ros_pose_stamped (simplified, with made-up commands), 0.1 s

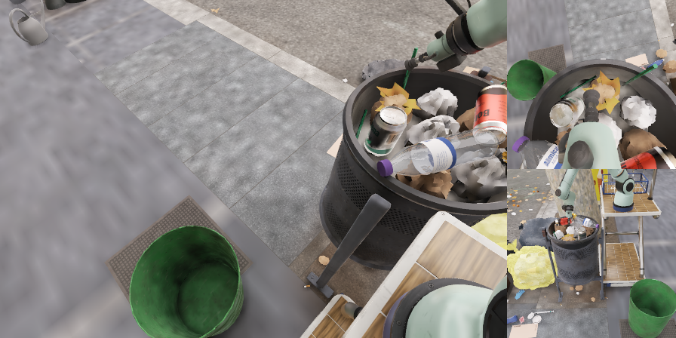R 566 -483 995, 58 -1 -81, 3 -100 3, 40. Camera 420 77 1368, 44 -34 -83, -69 -72 -7
pose: {position: {x: 0.5664, y: -0.4827, z: 0.9952}, orientation: {x: 0.952, y: 0.019, z: 0.305, w: 0.011}}
gripper: {position: 0.0400}

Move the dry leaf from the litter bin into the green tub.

pose: {position: {x: 0.5648, y: -0.4901, z: 0.9758}, orientation: {x: 0.970, y: -0.026, z: 0.240, w: 0.012}}
